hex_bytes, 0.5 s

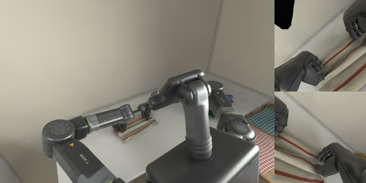R 23 655 771, 0 100 1, -49 -1 87, 14, tips 15 33 124, 21 61 126, 4 61 125, -13 62 122, -28 64 109. L -117 653 674, -2 100 1, 48 2 -87, 14, tips 15 -32 124, 21 -62 125, 4 -61 125, -12 -62 122, -28 -64 109. Base. Camera 675, -2 51 86, 100 5 0

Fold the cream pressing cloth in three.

805800837800800800DBA8008008008008008008008008008008008008008008007FB7FB80F800800800DAF800800800800800800800800800800800800800800800800800800
